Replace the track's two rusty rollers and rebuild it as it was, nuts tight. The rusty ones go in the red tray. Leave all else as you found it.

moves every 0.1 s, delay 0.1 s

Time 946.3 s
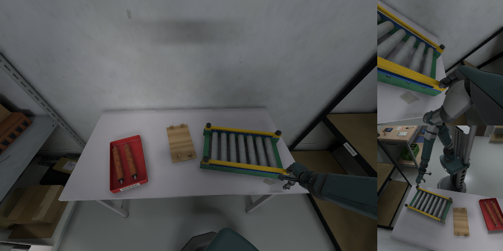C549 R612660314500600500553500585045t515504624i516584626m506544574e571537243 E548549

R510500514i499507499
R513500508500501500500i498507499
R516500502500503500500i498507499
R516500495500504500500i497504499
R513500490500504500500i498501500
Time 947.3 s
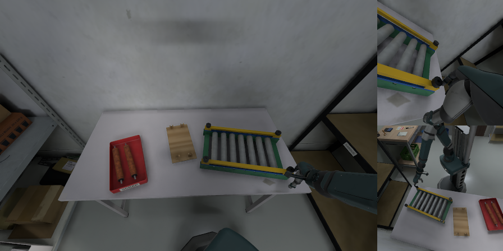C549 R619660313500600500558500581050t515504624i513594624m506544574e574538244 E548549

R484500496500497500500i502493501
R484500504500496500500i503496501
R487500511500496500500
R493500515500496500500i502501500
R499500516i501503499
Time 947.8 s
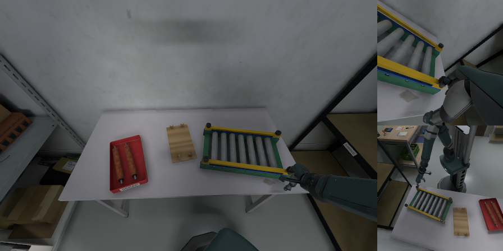C549 R612660312500600500555500584045t515504624i515585626m506544574e571537242 E548549

R505500516i500505499
R510500513i499508499
R513500508500502500500i498508499
R516500502500503500500i498507499
R516499496500504500500i497504500
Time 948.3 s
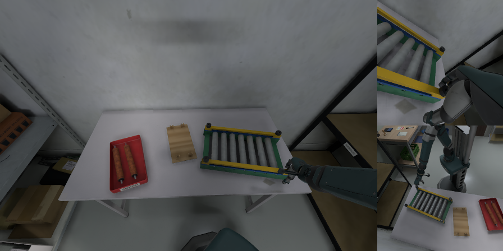C549 R615660319500600500553500585047t515504624i517589625m506544574e574538247 E548549

R512499490500504500500
R507500487500503500500i498499500
R503500484500503500500i499497500
R497500485i500496501
R491500486500500500500i500494501
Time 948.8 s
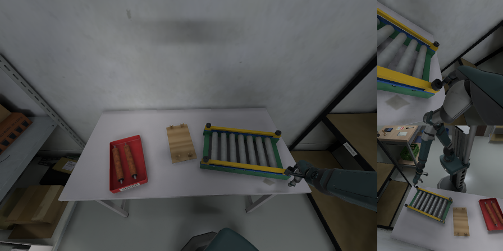C549 R619660315500600500558500581050t515504624i514595624m506544574e574538245 E548549

R491500490i501494501
R494500496i502493501
Ri502496501
hold
Ri502499500
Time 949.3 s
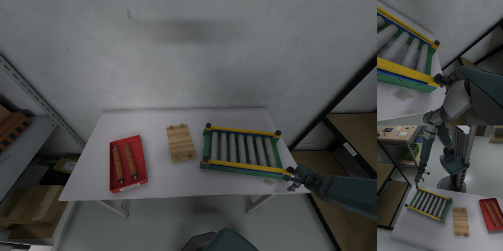C549 R617660311500600500558500581046t515504624i514588626m506544574e572537242 E548549

hold
Ri502501500
hold
R497500500500499500500i501503500
R491500501500498500500
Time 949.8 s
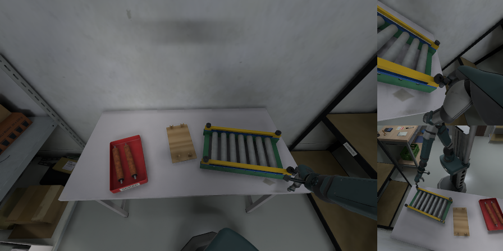C549 R617660311500600500558500581046t515504624i515586626m506544574e572537242 E548549

R487500503500496500500i501503499
R487500509500496500500i501504499
R492500514500496500500
R498500517500497500500i500505500
R504500517i500507500
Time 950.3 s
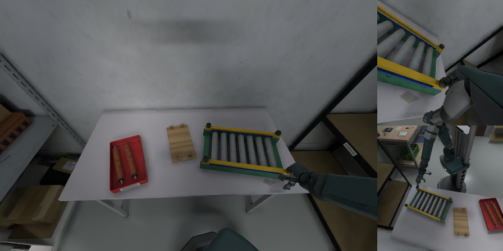C549 R612660313500600500554500584045t515504624i516585625m506544574e571537243 E548549

R509500514
R513500510500502500500i498507499
R515500503500503500500
R515500497500504500500i498502499
R513500492500504500500i498500500
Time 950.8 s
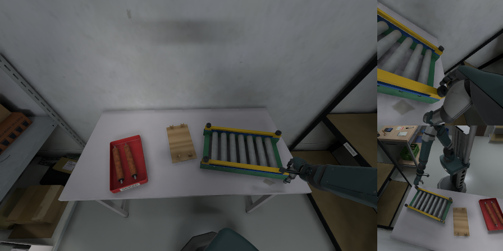C549 R616660319500600500554500584049t515504624i516593625m506544574e574539247 E548549

R509500488500503500500
R503500485500502499500i499497500
R499499486500502499500i500496500
R499500491500501500500i501494501
Ri501494501
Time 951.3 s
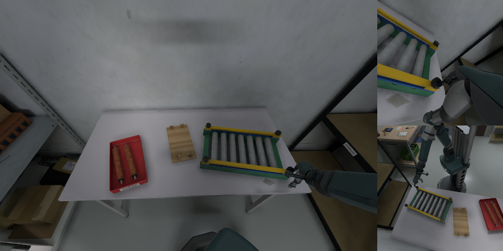C549 R619660314500600500558500581050t515504624i514594624m506544574e574538244 E548549

Ri501494501
hold
Ri501496501
hold
hold
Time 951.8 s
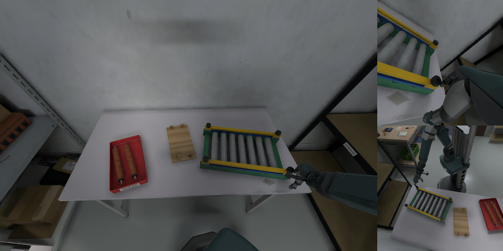C549 R619660313500600500559500581047t515504624i514589625m506544574e574538244 E548549

R494500497
R489500494500499500500i502498500
R491500495
hold
hold
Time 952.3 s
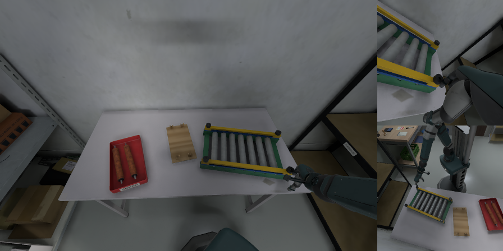C549 R617660311500600500558500581046t515504624i515587626m506544574e573537243 E548549

R499500501i501502500
R498500501
R493500502500498500500i501503500
R488500502500497500500i501503500
R490500502i501504500
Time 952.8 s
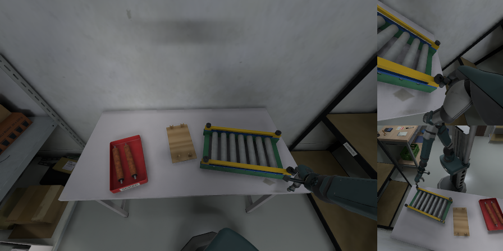C549 R616660311500600500558500582046t515504624i515586626m506544574e572537242 E548549

Ri501505499
hold
hold
R497499507500498500500i500505500
R494499512500497500500
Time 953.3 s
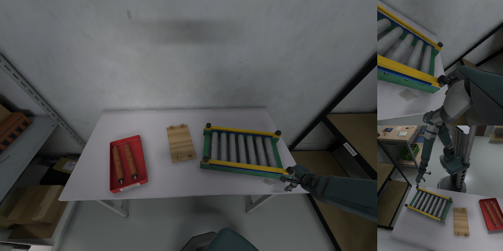C549 R613660311500600500556500583046t515504624i516587625m506544574e571536242 E548549

Ri500506500
R499500505i500508499
Ri499508499
Ri499509499
Ri498509499
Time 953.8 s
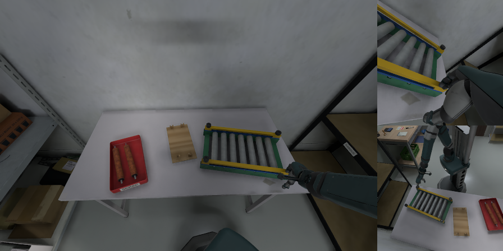C549 R612660314500600500554500584046t515504624i517587626m506544574e571537243 E548549

hold
Ri497509499
hold
hold
Ri497508498
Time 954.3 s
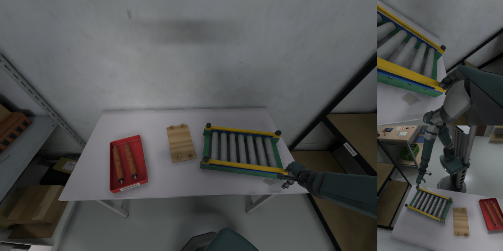C549 R611660314500600500553500585047t515504624i516589626m506544574e571537243 E548549

hold
hold
R505499505i497508498
R506499510500500500500
R506499510i496509498
